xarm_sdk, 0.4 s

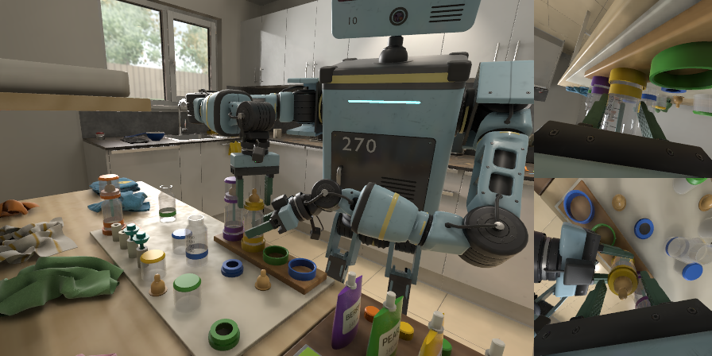R 349 -236 147, 1 1 -100, 78 -62 0, 60. L 350 -233 75, 28 -81 -51, 95 32 1, 50. Base. Camera 907 128 380, -83 -49 -25, -51 86 3
right.set_servo_cartesian([348.8, -235.9, 147.3, 179.9, -0.7, 51.4])
right.set_gripper_position(464)
left.set_servo_cartesian([350.3, -233.5, 75.1, 178.7, 59.3, 107.8])
left.set_gripper_position(387)
base.move(0.0, 0.0, 0.0)

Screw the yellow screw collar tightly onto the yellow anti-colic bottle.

right.set_servo_cartesian([348.9, -236.2, 146.5, 179.8, -0.6, 55.1])
right.set_gripper_position(340)
left.set_servo_cartesian([350.0, -233.5, 75.1, 178.6, 59.3, 107.9])
left.set_gripper_position(308)
base.move(0.1, 0.0, 0.0)
